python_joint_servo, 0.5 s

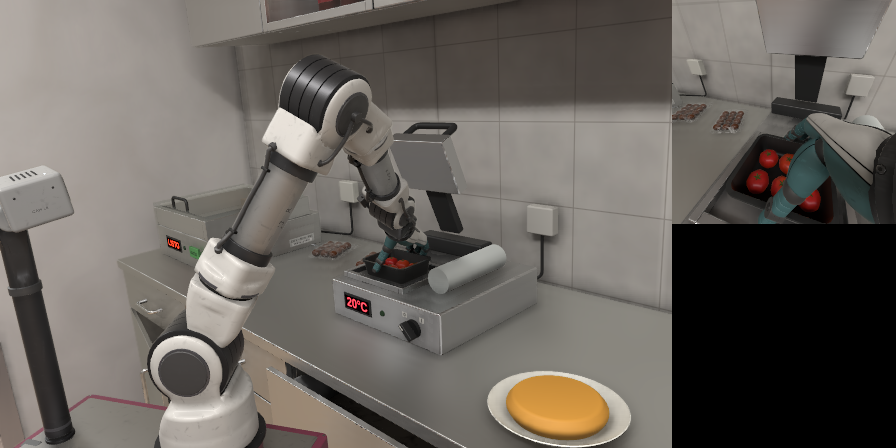R joints -107 -29 -121 121 1 0 9, 833 -250 125, 26 44 -86, 89 -46 3, 96, tips 15 -13 123, 22 105 125, 5 101 126, -12 100 121. Camera -382 -629 551, 89 38 -25, 37 -92 -9
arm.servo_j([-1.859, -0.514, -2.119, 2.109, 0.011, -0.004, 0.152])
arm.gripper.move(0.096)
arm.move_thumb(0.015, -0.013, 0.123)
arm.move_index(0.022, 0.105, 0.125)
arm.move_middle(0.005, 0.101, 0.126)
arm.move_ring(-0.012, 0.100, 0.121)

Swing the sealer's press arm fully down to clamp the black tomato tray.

arm.servo_j([-1.758, -0.438, -2.008, 2.080, 0.042, 0.104, 0.173])
arm.move_thumb(0.012, -0.026, 0.115)
arm.move_index(0.021, 0.115, 0.119)
arm.move_middle(0.004, 0.119, 0.118)
arm.move_ring(-0.012, 0.117, 0.116)
